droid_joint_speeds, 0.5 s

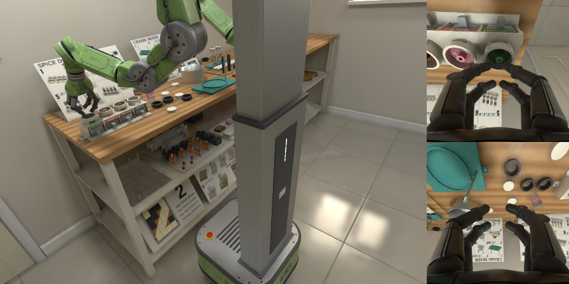R joints -6 -42 75 94 133 127 50, 463 -171 1072, 44 0 -90, 0 100 0, 27, tips 18 -21 146, 18 21 147, -18 22 147, -18 -21 147. L joints 22 -12 55 68 43 -110 -74, 545 355 962, 36 1 -93, -3 100 0, 20, tips 18 17 146, 18 -19 146, -18 -10 144, -18 11 144. Torso joints 803. Base. Camera -499 642 1333, 61 -58 -53, -73 -68 -9

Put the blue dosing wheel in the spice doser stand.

[0.00, 0.00, -0.03, 0.01, 0.02, -0.03, 0.02, 0.79, 0.000, 0.000, 0.000, 0.000, 0.000, 0.000, 0.000, 0.000, 0.000, 0.000, 0.000, 0.000, -0.36, -0.39, 0.51, 0.25, 0.34, -0.81, 0.82, 0.85, 0.000, 0.000, 0.000, 0.000, 0.005, 0.000, 0.000, -0.012, 0.004, 0.000, 0.013, 0.005, 0.009, 0.000, 0.000, 0.000]
